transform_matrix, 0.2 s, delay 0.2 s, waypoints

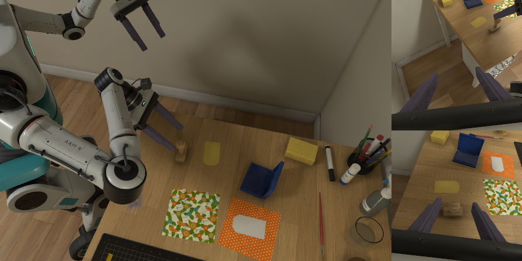R 416 -325 110, 47 -49 -74, -72 -69 0, 70. L 522 31 205, 25 -59 -77, -92 -38 0, 87. Camera 209 -818 846, 30 52 -80, 86 -51 -1
right matrix: 0.507 -0.724 0.468 0.416 -0.536 -0.690 -0.487 -0.325 0.675 -0.004 -0.738 0.110; gripper: 0.070
left matrix: 0.293 -0.923 0.250 0.522 -0.707 -0.385 -0.593 0.031 0.644 -0.003 -0.765 0.205; gripper: 0.087

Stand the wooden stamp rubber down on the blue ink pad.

right matrix: 0.511 -0.725 0.462 0.414 -0.536 -0.689 -0.487 -0.319 0.672 0.001 -0.741 0.107
left matrix: 0.297 -0.923 0.245 0.521 -0.708 -0.385 -0.592 0.030 0.641 0.002 -0.768 0.206
